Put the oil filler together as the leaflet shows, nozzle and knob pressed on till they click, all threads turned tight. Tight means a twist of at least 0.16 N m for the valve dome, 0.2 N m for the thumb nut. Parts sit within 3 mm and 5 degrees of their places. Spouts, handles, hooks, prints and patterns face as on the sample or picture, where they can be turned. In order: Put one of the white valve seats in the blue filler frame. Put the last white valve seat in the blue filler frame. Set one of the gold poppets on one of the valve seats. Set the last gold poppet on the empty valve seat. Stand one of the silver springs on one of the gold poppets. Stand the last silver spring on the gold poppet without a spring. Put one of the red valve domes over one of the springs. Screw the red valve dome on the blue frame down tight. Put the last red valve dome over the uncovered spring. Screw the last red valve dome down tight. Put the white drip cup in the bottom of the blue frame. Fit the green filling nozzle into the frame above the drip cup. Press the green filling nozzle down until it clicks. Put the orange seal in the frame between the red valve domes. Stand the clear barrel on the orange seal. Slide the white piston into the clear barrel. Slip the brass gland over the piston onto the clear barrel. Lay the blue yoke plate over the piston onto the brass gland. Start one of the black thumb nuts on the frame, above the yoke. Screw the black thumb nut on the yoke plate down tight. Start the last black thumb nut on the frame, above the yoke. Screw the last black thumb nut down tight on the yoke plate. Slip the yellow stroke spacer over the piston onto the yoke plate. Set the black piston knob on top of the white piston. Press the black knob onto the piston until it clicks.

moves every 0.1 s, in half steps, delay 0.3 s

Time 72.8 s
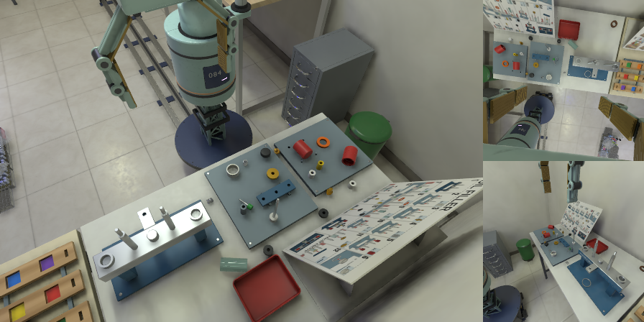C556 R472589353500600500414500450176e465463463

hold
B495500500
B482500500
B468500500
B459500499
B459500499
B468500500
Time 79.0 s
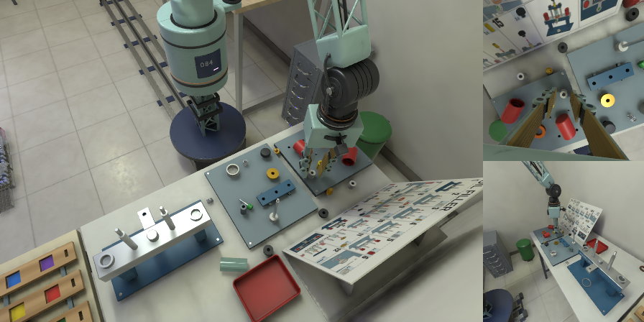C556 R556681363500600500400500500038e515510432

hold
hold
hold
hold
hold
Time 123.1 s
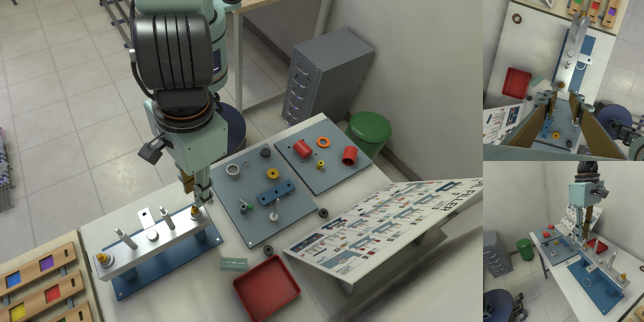C556 R476639324493600495437500577033e466496428

R524548546482504526500
R523548540482504526500
R517550537484506526500
R517550537485506524500
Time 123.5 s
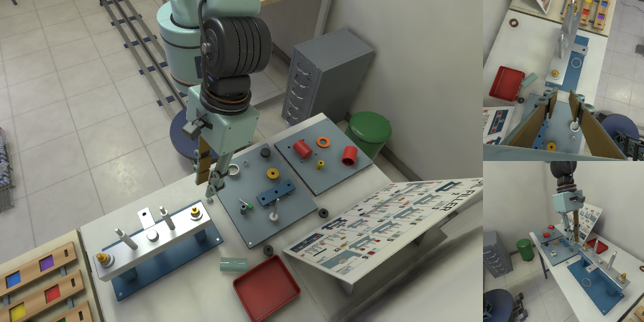C556 R482649335475595481439500579033e480491437

R515552534485504524500
R514556532482504526500
R512560530485504524500
R507562525485504520500
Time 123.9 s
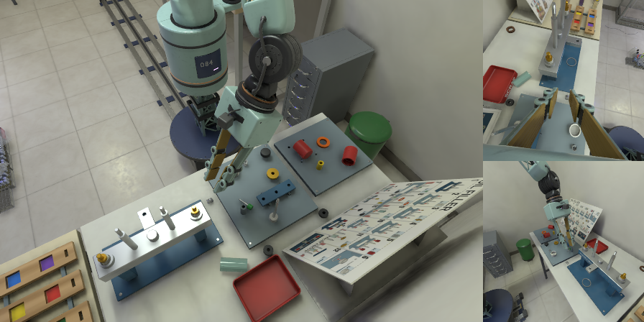C556 R485659342460587472442500581033e490494437

R499558518488504516500
R495554509492502513500
R488544498497502508500
R483532494497502504500
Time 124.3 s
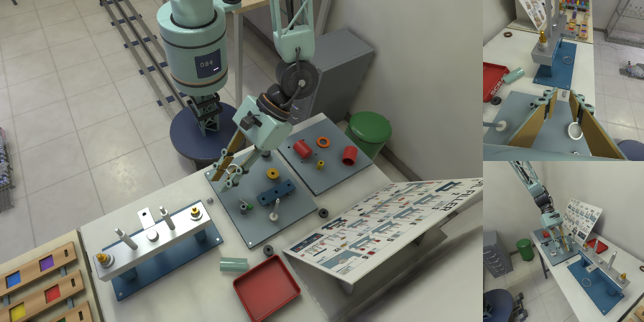C556 R487673349445574462444501583033e508507431

R487518492
R491510495
hold
R498502500
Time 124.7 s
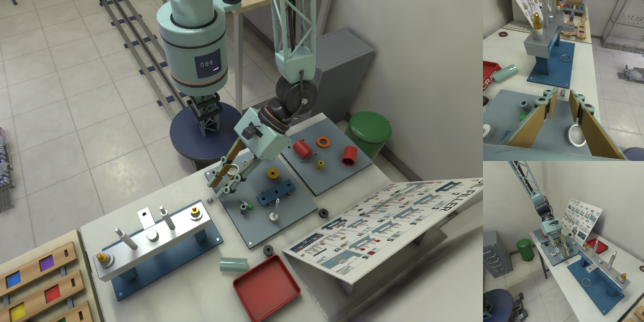C556 R484681348441571461445500584033e511514426

hold
hold
hold
R498502498
R495508495500502500500
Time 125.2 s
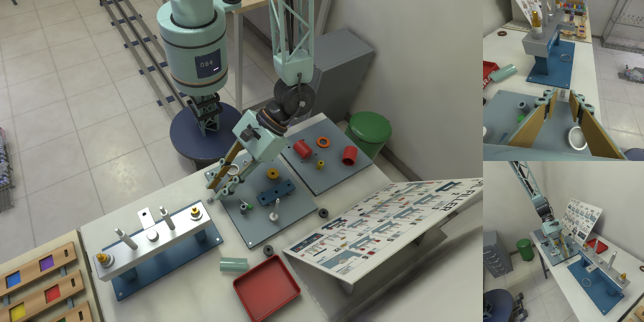C556 R484682348441571461445500583033e510515425

R491514493500504500500
R487518490500504500500
R485518490
R485518490
R491512493
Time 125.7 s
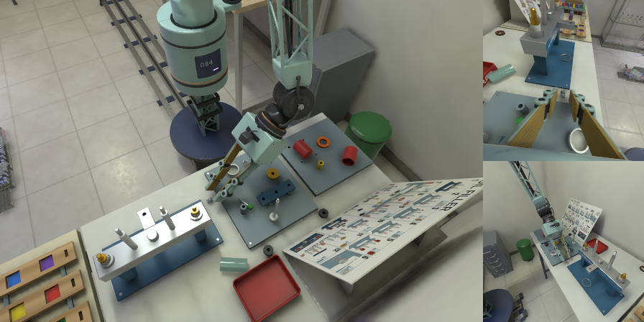C556 R483683347441571462446500584033e510516423

R495506495
R498502500
hold
R500500500
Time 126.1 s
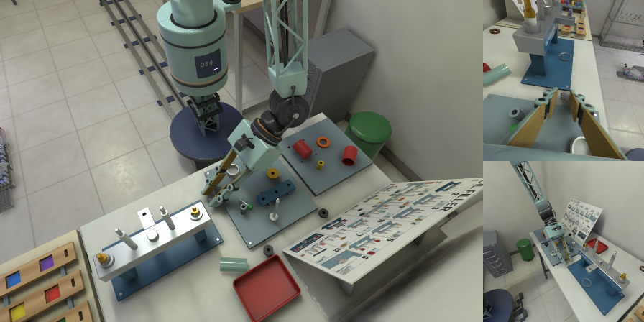C556 R480687345440571463447500585033e509519420

hold
R500500500500500500476
hold
hold
hold
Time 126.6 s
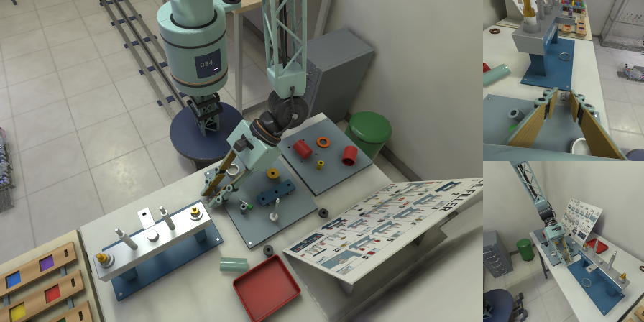C556 R479687345440571463447500585033e509520420

hold
hold
hold
R500494500500500500494
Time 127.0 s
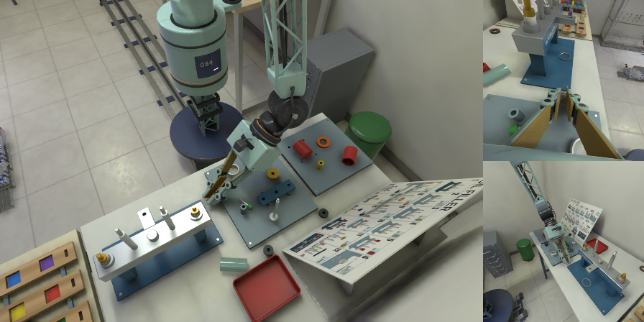C556 R479687345440571463447500585014e509520420

R500486500
R495472503500502498500
R487460504503502492500
R471450502506504487500
R458444498507506481500
